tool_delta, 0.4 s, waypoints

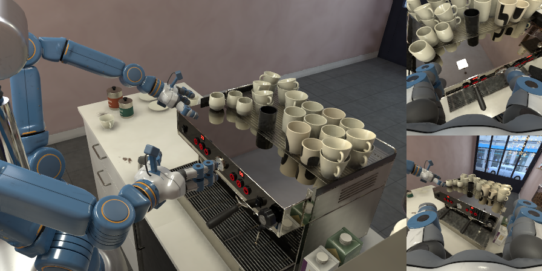R -41 481 624, 50 8 86, 86 -7 -50, 115, tips 0 -72 116, 15 70 117, -15 70 117. L -39 586 1088, 83 55 14, 17 -2 -98, 99, tips 0 61 117, 15 -61 119, -15 -61 119. Camera 1092, 1 54 84, 100 -1 0

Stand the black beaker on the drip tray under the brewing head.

R500500500 L509509534505507498501t500500499i500499499m500499499
